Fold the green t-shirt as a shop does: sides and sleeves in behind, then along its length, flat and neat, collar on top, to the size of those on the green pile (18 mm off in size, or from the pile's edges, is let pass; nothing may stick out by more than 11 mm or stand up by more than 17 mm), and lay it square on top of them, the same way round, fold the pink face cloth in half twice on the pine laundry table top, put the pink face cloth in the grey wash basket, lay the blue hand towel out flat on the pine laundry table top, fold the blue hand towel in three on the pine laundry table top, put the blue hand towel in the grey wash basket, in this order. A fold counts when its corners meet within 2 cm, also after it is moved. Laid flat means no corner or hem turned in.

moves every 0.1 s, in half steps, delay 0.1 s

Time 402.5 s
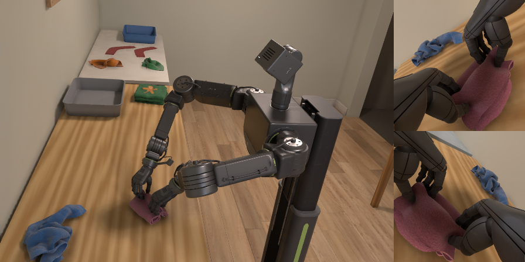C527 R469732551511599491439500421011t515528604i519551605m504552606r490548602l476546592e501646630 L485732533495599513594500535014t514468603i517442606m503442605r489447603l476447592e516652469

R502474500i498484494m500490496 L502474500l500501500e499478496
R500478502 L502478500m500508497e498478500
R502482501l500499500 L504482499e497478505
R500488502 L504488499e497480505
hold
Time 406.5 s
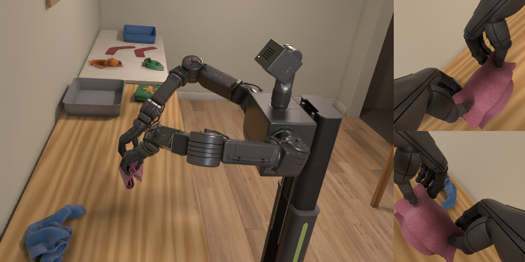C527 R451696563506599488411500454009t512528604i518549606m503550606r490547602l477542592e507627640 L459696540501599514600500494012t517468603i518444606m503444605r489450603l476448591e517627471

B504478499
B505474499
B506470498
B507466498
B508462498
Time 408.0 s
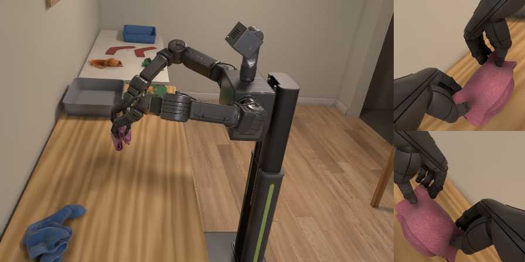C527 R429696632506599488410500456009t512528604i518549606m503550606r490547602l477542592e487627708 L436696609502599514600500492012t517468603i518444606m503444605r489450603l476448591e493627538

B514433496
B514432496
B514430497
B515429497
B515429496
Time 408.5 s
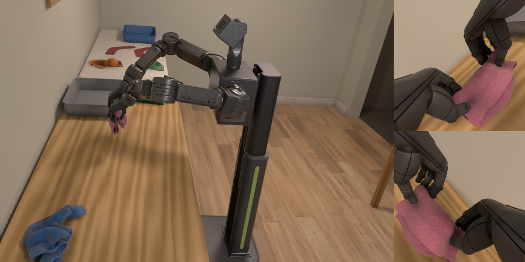C527 R418696670506599488410500457009t511528604i518549606m503550606r490547602l477542592e477627745 L425696647502599514600500490012t518468603i518444606m503444605r489450603l476448591e481627575

B515429496
B514429496
B514430496
B514431496
B515431496
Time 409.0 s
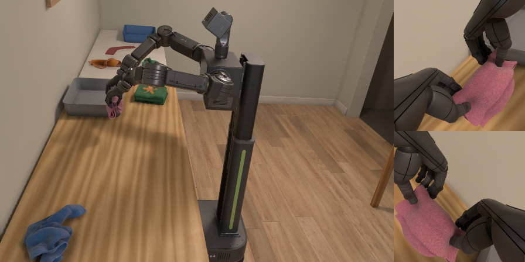C527 R407696710506599487409500458009t511528604i518549606m503550606r490547602l477542592e467627784 L413696687502599513599500489012t518468603i518444606m503444605r489450603l476448591e468627614

B514432497
B514434497
R504498499 B513436496
B513437496
B513439497
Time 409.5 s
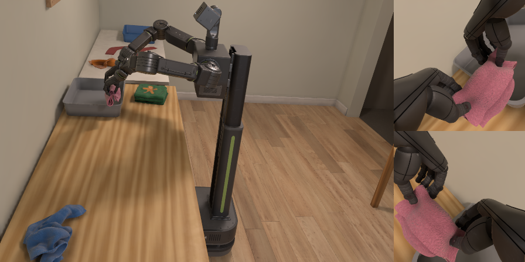C527 R397696748505599487408500460009t511528604i518549606m503550606r490547602l477542592e458627821 L403696725502599513599499488012t518468603i518444606m503444605r489450603l476448591e457627651

B512442497
B511445497
B511448497
B510451498
B509454498
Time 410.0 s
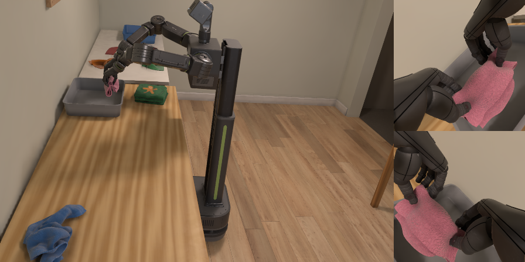C527 R389696780505599487408500461009t511528604i518549606m503550606r490547602l477542592e451626852 L395696757502599513599500486012t518468603i518444606m503444605r489450603l476448591e448627682

B509457498
B509461498
B508465498
B506469498
B505473498
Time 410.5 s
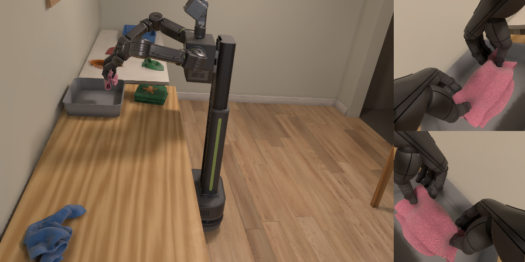C527 R384696804505599487408500461009t511528604i518549606m503550606r490547602l477542592e446626875 L389696781502599513599499486012t518468603i518444606m503444605r489450603l476448591e441627705

B505477499
B504481499
B503486499
B502490499
B501494500
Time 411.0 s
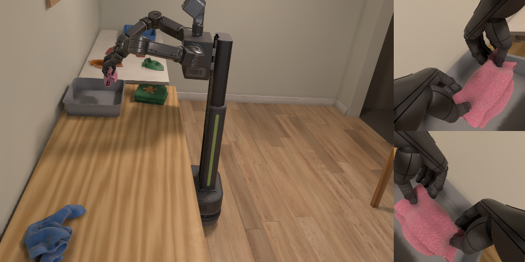C527 R381696816505599487408500462009t511528604i518549606m503550606r490547602l477542592e443626887 L386696793502599513599499485012t518468603i518444606m503444605r489450603l476448591e438627717

hold
hold
hold
hold
hold
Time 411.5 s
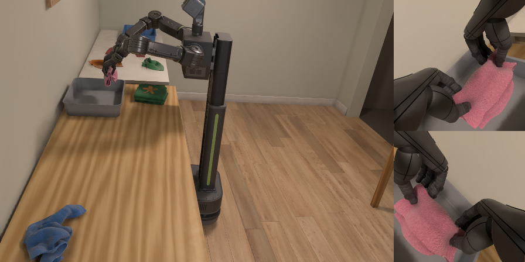C527 R381696817505599487408500462009t511528604i518549606m503550606r490547602l477542592e443626889 L386696794502599513599500485012t518468603i518444606m503444605r489450603l476448591e438627719

R498506500499500504500 L498506500499500504500
R494512501499500506500 L492512502499500506500
R490518500498500511500m501488495 L488520503498500511500
R486522501498500511500 L486522501498500511500
R486524501498500511500i499483493 L486524501499500513500
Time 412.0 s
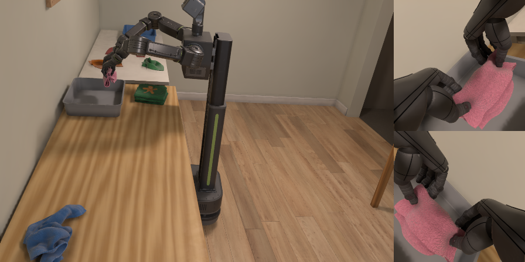C527 R379698818502599487408497462009t511528604i518549606m503551607r490548602l477542592e443628889 L384698795499599513599503485012t518468603i518444606m503444605r489450603l476448591e437629720

R486526503498500511500 L486526501499500513500
R488528503499500513500 L488530503499500513500
R488530503499500513500 L488532503499500513500
R488534503499500513500 L488536503499500513500
R488538503499500513500 L488538503499500513500e493534514
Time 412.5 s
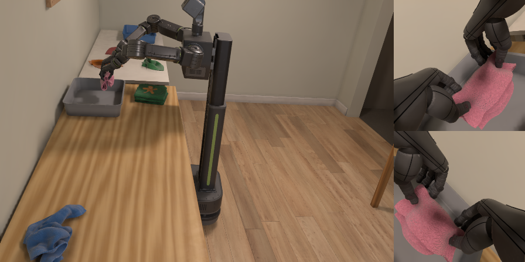C527 R375704818493599486408488462009t512528604i521549606m503550607r490547601l477542592e442634889 L380704795490599512598511485012t518468603i518443606m503444605r489450603l476448591e436634722

R490542502499500513500 L490542502499500513500e494532516
R492542502499502513500 L492544502498500511500
R497546503498502511500 L497546503500500510500
R499548502498500509500 L500548502500500510500
R500550502498500509500 L500550500500500510500
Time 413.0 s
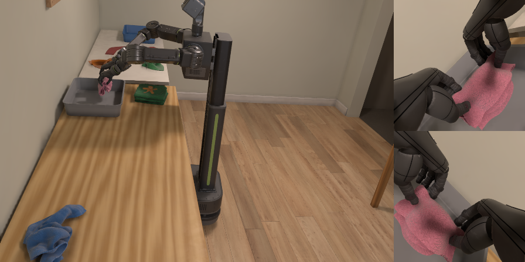C527 R372714819484598485410480462008t513529604i521549606m503550607r490547601l477542592e441645890 L378714796482598511597519485012t518467602i518443606m503444605r489450603l476448591e434642725

R502548500500500508500 L500550500
R504544499 L502544500499500504500
R508538500500500500500 L506538501e499524515
R517532502501500494500 L519530502501500494500e500514508
R525526502501500487500 L527524502501500487500e499506506
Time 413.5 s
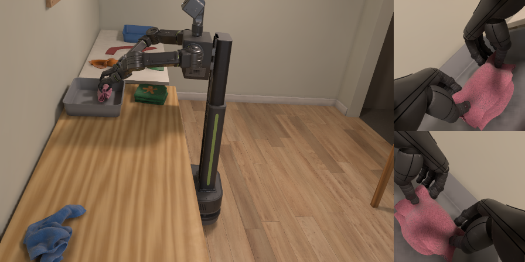C527 R372725819480597485411476462008t513529604i521549606m503550607r490547601l477542592e442654890 L377725796478597510596523485011t518467602i518443606m503444605r489450603l476448591e434651727

R529522501502500481500 L529520501502500481500
R525516500502500481500 L525516500502500481500
R519514502504500481500 L518512500504500481500
R513510501504500483500 L515508501504500483500
R510506500502500483500 L510506500502500483500
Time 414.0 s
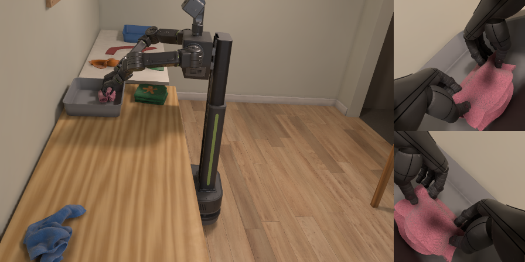C527 R378730820493599486408488462008t513529605i521549606m503550607r490547601l477542592e441652888 L383730797490599512598511485012t518468603i518443606m503444605r489450603l476448591e434651727

R506504499502500483500 L506504501503502485500i499518494
L504502499502502489500
R504500499 L502498500501500494500
Ll501501500
hold
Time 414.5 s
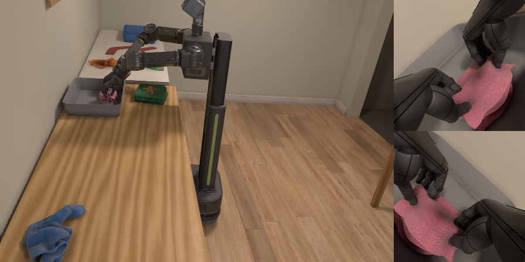C527 R379731820503599487408498462008t513528605i521548606m503550606r490546601l477542592e438648885 L384731797501599513599501485012t517469603i517444606m503444604r489450603l476448591e434650728

Lt499478490
hold
Lm501506498
L503500495
Li500518494
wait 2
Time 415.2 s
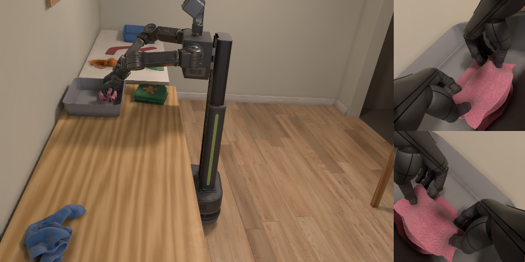C527 R379731820503599487408498462008t513528605i521548606m503550606r490546601l477542592e439648885 L384731797501599513599501485012t518469603i518444606m504445604r489450603l477449591e434650727

Lr500501499
Lm500507498
hold
R501500498500500498500 L501500498
R501502498 L501502498
R500506498501500496500 L500504498501500498500
R500508498501500496500 L498506499501500496500
R498508499501500494500 L498508499501500496500e502514500
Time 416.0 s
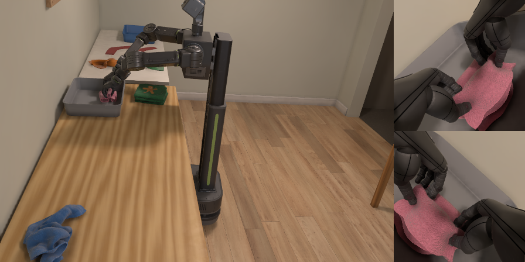C527 R379732820504599487408499462008t513528605i521548606m503550606r490546601l477542592e438647884 L384732797501599513599501485012t518469603i518444606m504445605r489450602l477449591e434651727

R498508499501500494500e492504485 L498510499501502496500e502520500
R497508497e495510489 L500510498501502496500e502518500
R500508498501500496500e499512494 L498506499501500496500r500501500
R501506498 L500504498t498477489
hold
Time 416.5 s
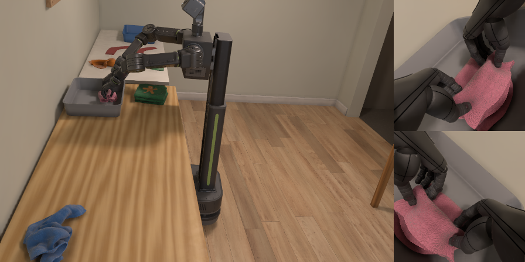C527 R378734820508599487408503462008t512528605i521548606m503549606r490546601l477542592e437648882 L383734797505599514599497485012t518469604i518445606m504445605r489450602l477449591e434653728

Ll500501500
R502500500
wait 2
R500502498t503525490i496487495m501491496l500501500 L500502500t498481492i499515495m500505498r501500500l500499500
R495504497t501516495i497493497m501494497r500501501l499504500 L496504501t496492497i499509497m500504499r501498500l500497500
R493504496t500500499i498503499m501503499r500507501l499509500 L494504499t495508500i499498499m500497500r500492500l500492500
R492504494t501500500i498503500m501501499r499505501 L492504500t495505501i499501500m500501501r500496500l500495500e501514504
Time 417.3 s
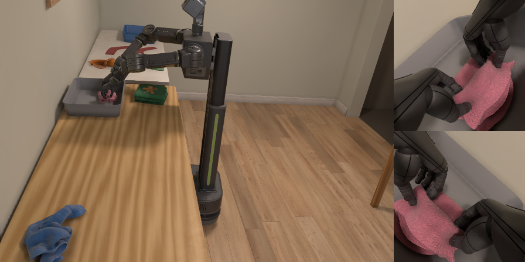C527 R377734820509599487408503462009t512527605i519548606m503549606r490546601l477543592e437649881 L383734797505599514599497485012t518470604i518445606m504445605r490450602l477449591e434654728

R492504494t501498499i498504499m500503499r500506500l500508500 L492502500t494510501i500497500m500496501r500492500l500492500e501516504
R490502494i498504499m500503499r500503500l501504500 L490502500t495506500r500496500l500497500
R490502494t501497499i499507499m500507499r500506500l500507500 L490502500t495510499i500492499m500491500r500492500l500492500
R490502494r500504500l501504500 L490502502t496506499m500492500r500496500l500498500
R490500494t500494499i500508500m500509500r500506500l500508500 L490500502t497507499i500493499m500492500r500496500l500495500
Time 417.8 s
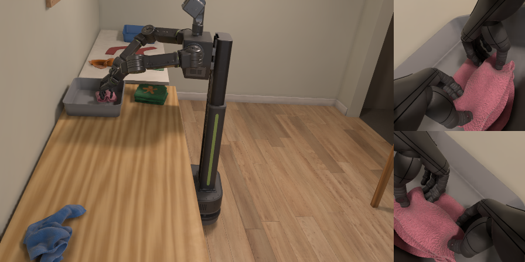C527 R375735819509599488408504462020t513523604i517555605m503554604r490554602l477554592e435649879 L380735797506599514599497485029t512482604i518441605m503441605r490441602l477440592e434656729

R492500494t500496500r500503500l500504500 L490500502t499505500i500495500m500493500r500498500l500497500
R492492494t500491500i500511500m500512501r500507500l500508500 L492492500t500510500i500493501m500489500r500493500l500491500
R493482496i501508500r500504500 L494482499t501507500i500497501r500496500l500491500
R495470495t500488499i501512499m501513500r500509500l500509500e500490502 L496472499t501510499i500493500m500487500r500492500l500492500
R497464497t500496500i501501500m500507500r500505500l500508500e501492506 L498466500t502505500i500493500m500488499r500492500
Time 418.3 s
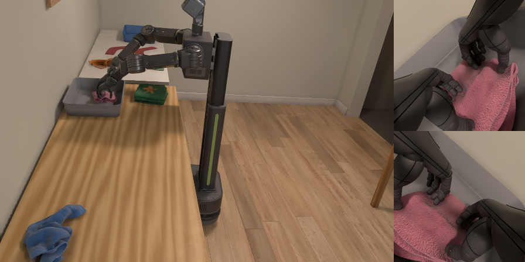C527 R372734818509599488408504462041t513514604i517567605m503568605r490563602l477565592e435649877 L378734797506599514599496485051t510494604i517431605m503429605r490433602l477430592e434655730

R500462498t500495500i500503501r500509500l500508500e501488506 L500462500t502501501i500495500m500496500
R501462498t500497501i500501501r500507500 L502462500t501498501m500503501l501499500
R503464497l501502500 L504462499m500506501l500499500
R508464498m500499500l500501500 L506464499l500498500
R510464500 L511464502
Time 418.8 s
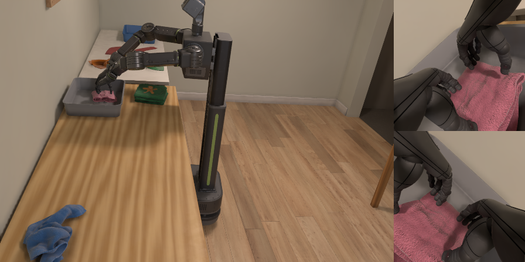C527 R372726817509599488408503462056t513505604i518573605m503575605r490573602l477575592e435645879 L377726798505599514599497485060t512497605i517425605m503423605r489426602l477425592e434651728

R515464501l500501500 L513464501m500501500
R517464502 L516464500e500476492
R519466502 L518466500e499472496
R516474500 L516474500e500480498
hold
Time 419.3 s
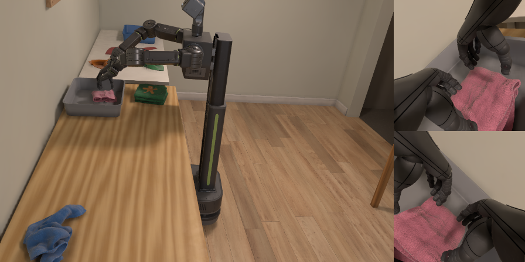C527 R374719818509599488408503462056t513505605i518573605m503574605r490574602l477576592e437640882 L380718798505599514599497485059t512496605i517425605m503425605r489425602l477425592e434645726

hold
L502498500
hold
hold
hold
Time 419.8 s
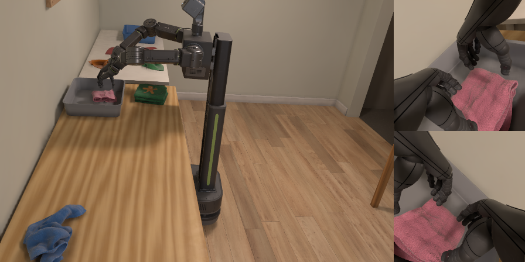C527 R375717818509599487408503462056t513505605i518573605m503574605r490574602l477576592e437639883 L381717798506599514599497485059t512496605i517425605m503425605r489425602l477425592e434644726

L504498489499508502500
L503500479497514503500
L503500469497520505500
L504500464497524505500
L505502460497528507500
L504502458496530509500
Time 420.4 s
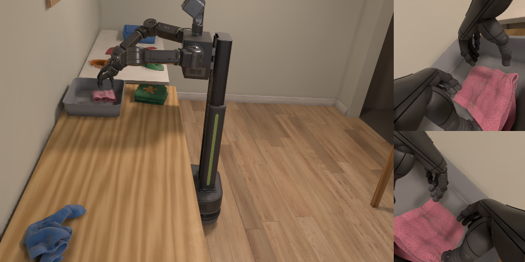C527 R375717818509599487408503462056t513505605i518573605m503574605r490574602l477576592e437639883 L381717794504599512597499474059t512496605i517425605m503425605r489425602l477425592e435643721

L503504454496532511500
L505504452498534511500
Re497502495 L504508448500536510500e517490459
L504510446503536512500e516484465
L504514446503536514500e517486467
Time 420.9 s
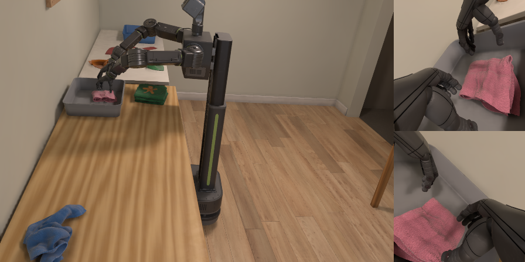C527 R375717817509599487408503462056t513505605i518573605m503574605r490574602l477576592e437639883 L381718783499600509587505450059t512496605i517425605m503425605r489425602l477425592e439642711

L504518450505536513500e516490472
L505520453505534513500e511496479
Re499500496 L504522456505530513500e511512479
L503524462505526513500e520550464
L502524467505524513500e536590450
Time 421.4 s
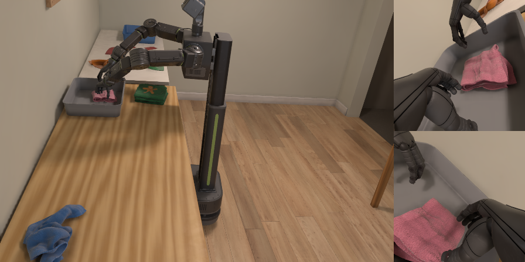C527 R375717817509599488408503462056t513505605i518573605m503574605r490574602l477576592e437639883 L381722772493599514569515429059t512496605i517425605m503425605r489425602l477425592e442641704

L506524472505522513500e542604451
R502496500 L503518470505518511500
L503512479504512507500
hold
L504500499
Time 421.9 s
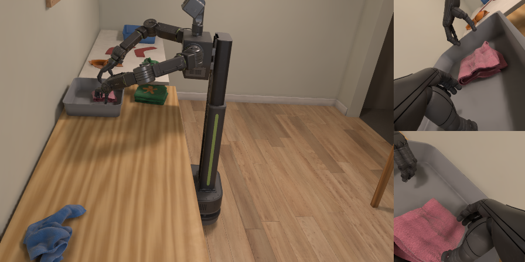C527 R375717817509599488408503462056t513505605i518573605m503574605r490574602l477576592e438640883 L381727765487597519556523421059t512496605i517425605m503425605r489425602l477425592e450658695

hold
hold
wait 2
L503498503
hold
hold
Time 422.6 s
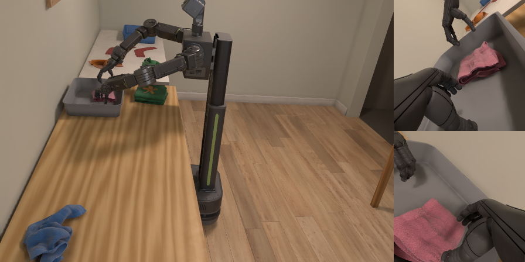C527 R375717817509599488408503462056t513505605i518573605m503574605r490574602l477576592e438640883 L381727765486597520555524420059t512496605i517425605m503425605r489425602l477425592e451659694

hold
hold
Lt504497501i500498500
Lt526483499i501488498m500492500r500496500
Lt544462489i503471490m500473498r499486499l498494498
Lt543444473i504463481m500456488r498470493l494483491
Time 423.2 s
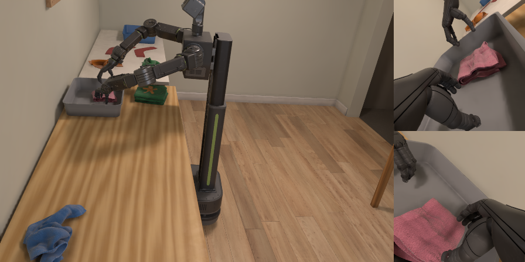C527 R375717817509599488408503462056t513505605i518573605m503574605r490574602l477576592e438640883 L381727766487597520555524420056t528488605i518418605m503421606r489423602l477425592e451659695

Lt516436462i504471482m500461485r497464486l491474483
Lt492449466m500476486r497473485l492478483
Lt483471481i501492493m500490492r498486490l494485486
Lt489490494i500497498m500498498
Lt496502504i501505505m500517510r500507505l499499498
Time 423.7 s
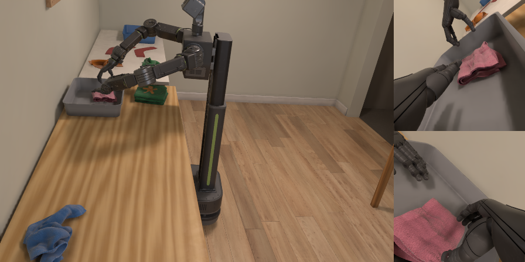C527 R375717817509599488408503462056t513505605i518573605m503574605r490574602l477576592e438640883 L381727766487597520555524420024t551415564i522382584m503375590r486384587l467397573e451659695

Lt494509511i502512510m501564512r502546515l502518513
Lt488515514i502520515m501587481r505580493l509556512
Lt482516511i502517511m501568452r506573460l514570484
Lr503540452l511551462
Lt491506502i500508504l507518464
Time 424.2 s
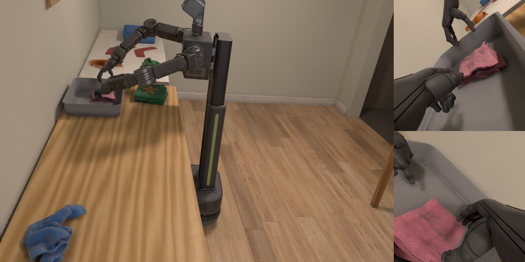C527 R375717817509599488408503462056t513505605i518573605m503574605r490574602l477576592e438640883 L381727766487597520555524420000t533430578i525402599m504466567r491467571l477463574e451659695

Lt497503501m500500493l503501484
Lm500500498r500500495l501499495
Rt504502500i500503500m500501501 Lr500499496l500500497
Rt526516499i501513498m500507501r500504500 Lt500501500
Rt544537489i503533489m500523500r499513499l498505498 Ll500500499
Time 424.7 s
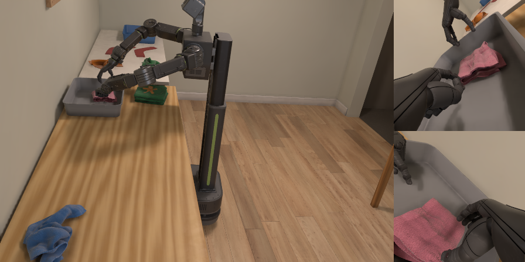C527 R375717817509599488408503462056t515506605i518575605m503574605r490574602l477576592e438640883 L381727766487597520555524420000t528434579i525408602m504466554r491469550l481469547e451659695

Rt542556473i504538482m500541491r498528494l494516492
Rt516564462i503529483m500541484r496541482l492521487 Lt499500500
Rt492551466i502514488m500530482r497533482l492522482
Ri501505495
Rt490509495i501501499m500505496
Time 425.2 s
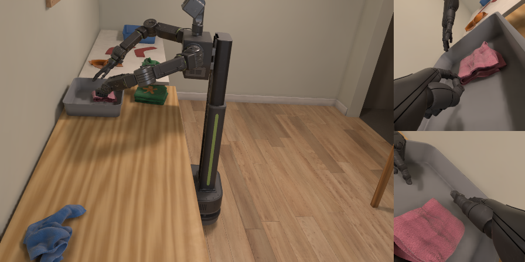C527 R375717817509599488408503462027t556581565i522616586m503624590r486618586l468598578e438640883 L381727766487597520555524420000t527434579i524408602m504466554r492468550l481469546e451659695

Rt496498505i501494505m500480513r500493506l499502497
Rt494491511i502485512m501433514r502454518l501482511
Rt487486514i502482513m501411481r505418498l509446508
Rt480484511i502486509m501432451r506423463l514432481
Ri501492504r503456451l511451460
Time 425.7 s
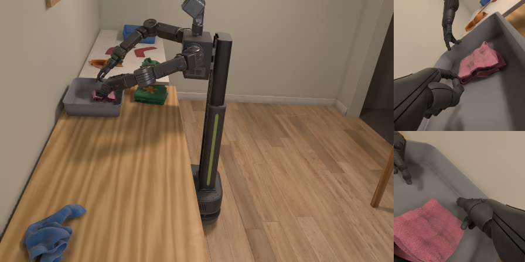C527 R375717817509599488408504462000t540575576i524602597m504546590r490555596l473564588e438640883 L381727766487597520555524420000t527434579i524408602m504466554r492468550l481469546e451659695

Ri500493503m500497477r501490467l507483464
Rm500501494
Rt500498501r500501495l501501495
R507498496502498500500t500499500m500500499r500501496 L502500501
R517500492506494501500t500499500e496492491 L499502504500502502500
